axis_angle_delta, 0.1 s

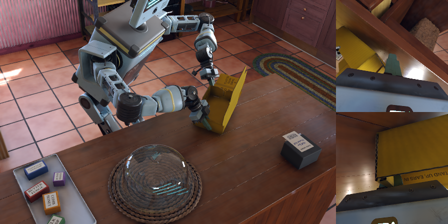R 594 -146 27, 57 15 -81, -3 99 16, 9. L 511 127 36, 57 -50 -65, 33 87 -37, 0. Base. Camera 936 -1363 1104, -33 71 -63, 89 45 5

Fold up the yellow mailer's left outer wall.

right position: 0.1 0.1 -1.0; rotation: -1.00 0.02 0.08 6.0; gripper: 0.0
left position: 0.5 -0.7 1.6; rotation: -0.76 0.07 -0.64 8.5; gripper: 2.1
base: 0.0 0.0 0.0
